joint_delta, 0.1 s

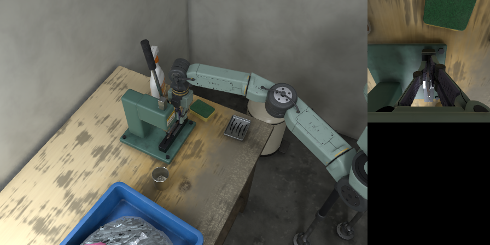R joints 75 102 -100 44 -72 91 103, 643 -544 72, 3 4 -100, -70 71 0, 8. Torso joints 565. Camera 841 346 1212, -14 -60 -79, -96 27 -4

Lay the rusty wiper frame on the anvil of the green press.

R500496501494502500495516
